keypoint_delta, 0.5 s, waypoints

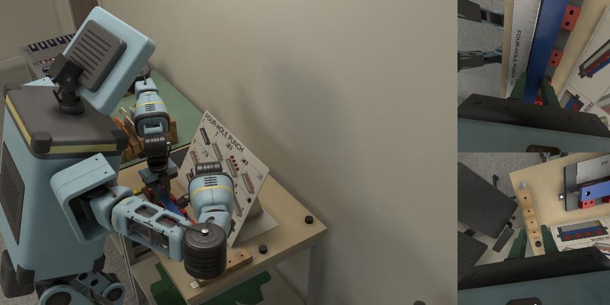R -88 1100 1095, 1 100 0, -52 0 85, 30. L -274 1172 1332, -1 100 -1, 85 1 53, 30. Base. Camera 1280, -2 60 80, 100 4 0

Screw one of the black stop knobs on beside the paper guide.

R500500500 L499506500476499485527501517 B500500500
